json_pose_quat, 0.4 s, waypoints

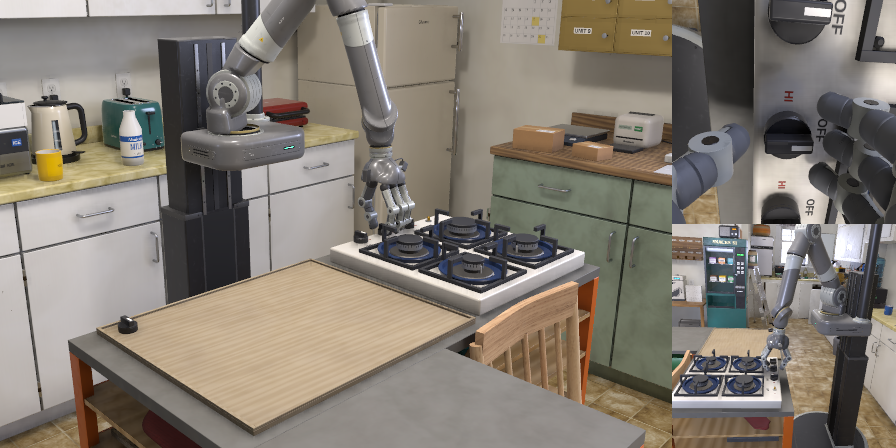R 390 225 73, 8 0 -100, 100 0 8, 55, tips 0 -38 176, 30 32 177, 0 40 179, -30 32 177. Base. Camera 1625 -1164 645, -68 67 -30, 70 71 0
{"arm": {"position": [0.390, 0.225, 0.073], "rotation": [0.028, 0.707, 0.706, 0.030], "gripper": 0.055, "thumb": [0.000, -0.038, 0.176], "index": [0.030, 0.032, 0.177], "middle": [0.000, 0.040, 0.179], "ring": [-0.030, 0.032, 0.177]}, "base": [0.000, 0.000, 0.000]}

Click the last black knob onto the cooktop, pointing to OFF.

{"arm": {"position": [0.391, 0.223, 0.092], "rotation": [0.029, 0.713, 0.700, 0.029], "gripper": 0.046, "thumb": [0.000, -0.033, 0.175], "index": [0.030, 0.031, 0.178], "middle": [0.000, 0.035, 0.178], "ring": [-0.030, 0.031, 0.178]}}
